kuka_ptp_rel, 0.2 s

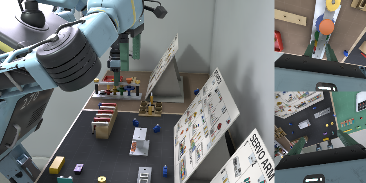R joints 133 15 -67 94 -72 115 -94, 430 -43 372, 0 0 -100, 0 -100 0, 110. L joints 55 129 -74 121 108 -41 -2, 189 595 79, -1 0 -100, 14 -99 0, 38. Torso joints 392. Base. Camera 650 -871 600, -22 91 -35, 97 24 0

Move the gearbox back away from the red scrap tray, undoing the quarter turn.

R: PTP_REL {A1 0.00, A2 -0.04, A3 -0.02, A4 -0.07, A5 -0.02, A6 0.00, A7 -0.03}
L: PTP_REL {A1 -0.02, A2 -0.15, A3 -0.18, A4 -0.12, A5 -0.09, A6 0.15, A7 -0.03}
